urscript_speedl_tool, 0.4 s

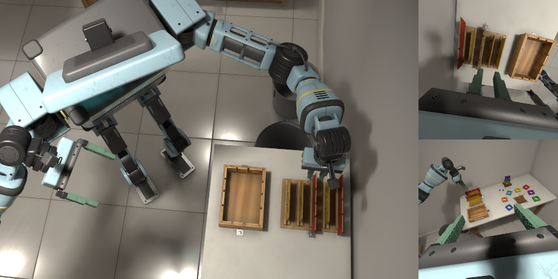R -311 1029 314, 82 53 -23, -25 -2 -97, 110. L 241 1305 403, -6 99 -11, -99 -5 13, 24. Base. Camera 1533, -5 93 37, 100 5 0

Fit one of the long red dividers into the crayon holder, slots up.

speedl(in_tool([0.000, 0.000, 0.000, 0.00, 0.00, 0.00]), a=5) # right
rq_move(0) # right
speedl(in_tool([0.019, -0.069, 0.199, 0.10, -0.24, -0.06]), a=5) # left
rq_move(200) # left
set_base([0.000, 0.000, 0.000])
